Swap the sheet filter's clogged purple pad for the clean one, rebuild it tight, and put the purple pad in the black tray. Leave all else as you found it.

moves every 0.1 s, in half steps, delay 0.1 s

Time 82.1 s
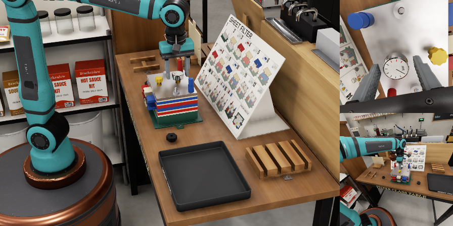C531 R498691621500600500403500478056

hold
hold
hold
hold
R497496503500500500460
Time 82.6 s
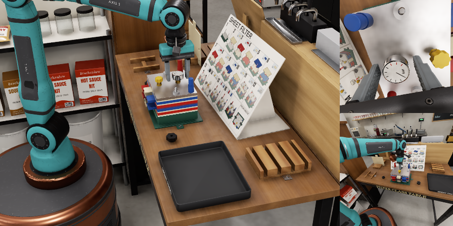C531 R498692621500600500403500478056

R497496503500500500460
R498498501499500498460
R498498501499500498490
R498492501500500500490
R498484501500500500490
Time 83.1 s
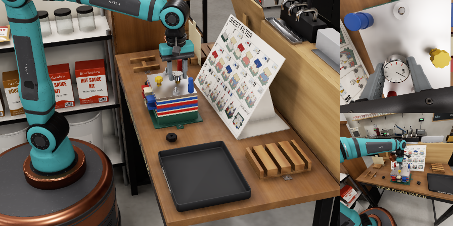C531 R498692621500600500403500478038

R497474500
R496464501
R496456501
R498442501
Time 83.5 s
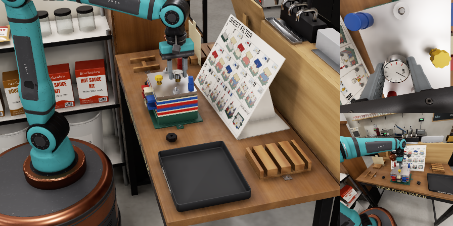C531 R498690621500600500403500478038

R498434501
R497432500
R497444500
R497464500
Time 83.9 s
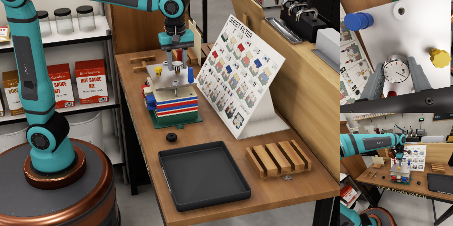C531 R498681621500600500403500478038

hold
hold
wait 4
R497494503
hold
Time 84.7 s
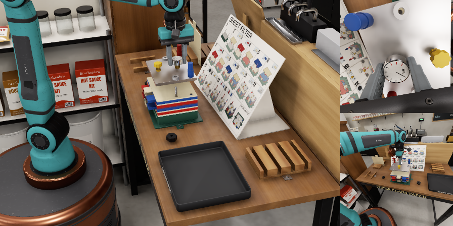C531 R498678621500600500403500478038

hold
hold
R492492518
R485492540
R476490569
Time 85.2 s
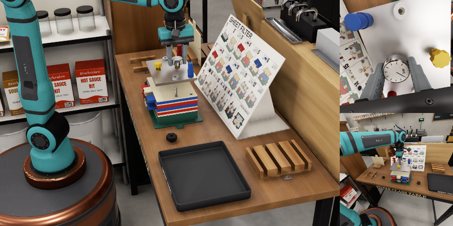C531 R497678621500600500403500478038

R468490594
R461490614
R458492628
R456492635
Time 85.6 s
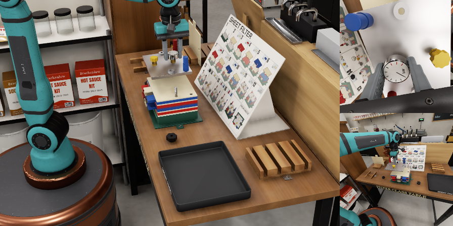C531 R493678635500600500402500478038

R455494637
R457496639
R455502637
R455512637
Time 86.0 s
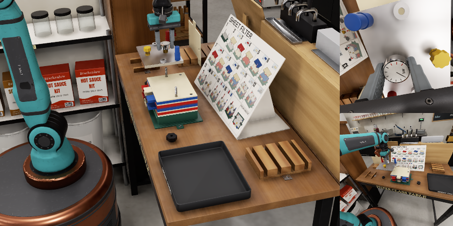C531 R486678657500600500402500478038

R456522635
R457536630
R459548626
R461560622
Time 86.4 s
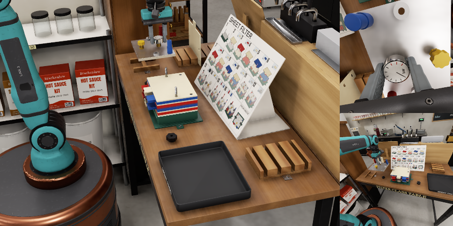C531 R480682679501600500402501478038

R461568616
R463570612
R466568604
R470558587
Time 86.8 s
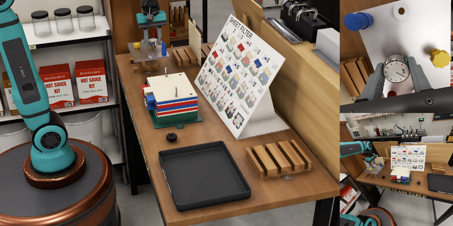C531 R474694699501600500402501478038

R476548569
R481536548
R488530532
R492528518
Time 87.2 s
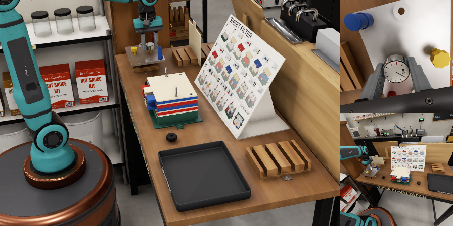C531 R470703711501600500403501478038

R495528510500500503500
R497526505
R497524503
R497516500
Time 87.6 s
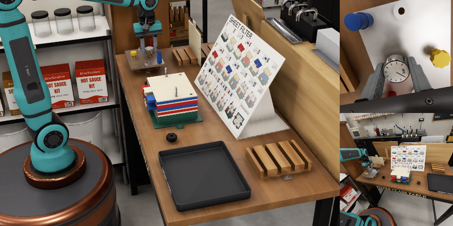C531 R469709714500600500403500478038

R497510500500500500518
hold
hold
hold
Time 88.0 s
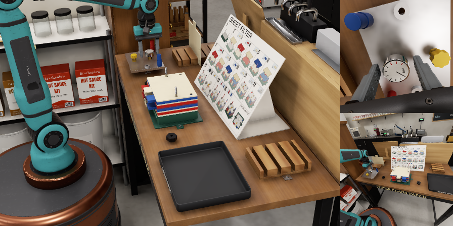C531 R469712714500600500403500478056

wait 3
R499498498
R500498497
hold
hold
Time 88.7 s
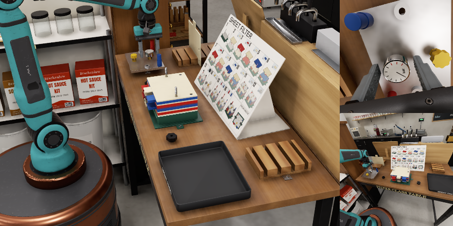C531 R469712714500600500403500478056

hold
R499476498
R499452498
R499418498
R496400490500504500500
